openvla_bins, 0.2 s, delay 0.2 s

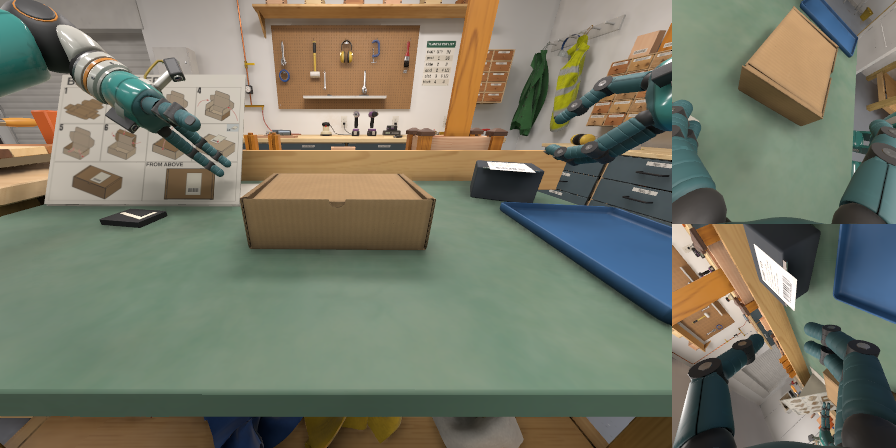R 366 -145 359, -28 7 96, -28 95 -15, 45, tips 0 -31 146, 12 30 147, -12 30 146. L -184 -106 345, 79 56 25, 31 -1 -95, 126, tips 0 98 130, 12 -97 132, -12 -96 133. Base. Head 0 24. Camera 1012, 0 -91 -41

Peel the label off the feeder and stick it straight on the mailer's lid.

126 132 134 136 130 124 62 128 130 128 128 126 128 128 125 128 129 126 128 123 121 132 255 128 125 131 128 131 130 128 132 131 128 128 128 128 128
